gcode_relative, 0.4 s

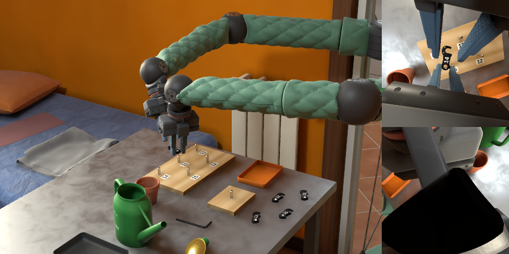R 935 -128 136, -3 57 -82, 100 6 0, 32. L 931 -83 108, 0 -17 -98, -100 1 0, 20. Camera 1501 1529 961, -32 -85 -41, -93 37 -3

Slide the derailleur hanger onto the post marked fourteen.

T1 G91 G1 X0.0 Y1.6 Z-2.4
T2 G91 G1 X0.6 Y-0.5 Z0.2 A0.2 B0.2 C0.3 S0.5
